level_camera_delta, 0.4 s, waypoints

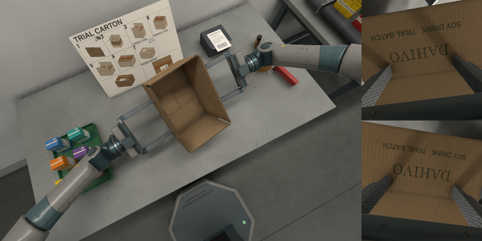R 78 626 325, -88 17 -44, 45 58 -68, 128. L -100 629 207, 82 3 57, -45 -59 67, 128. Base. Camera 807, -4 95 30, 100 4 0

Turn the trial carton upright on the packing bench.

R494523496470500477500 L505521502462494488499 B499500500
